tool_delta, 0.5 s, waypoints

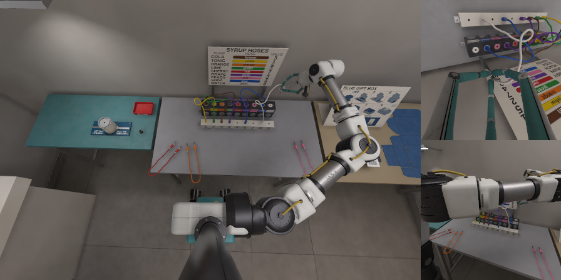R 419 858 670, -35 87 34, -72 -48 50, 10, tips 0 -9 197, 8 3 199, -13 8 200. Base. Head 0 68. Camera 1169, -1 93 37, 100 1 0

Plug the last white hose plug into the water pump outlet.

R503446603494507505490t500503499i486497495m516491494 B500500500
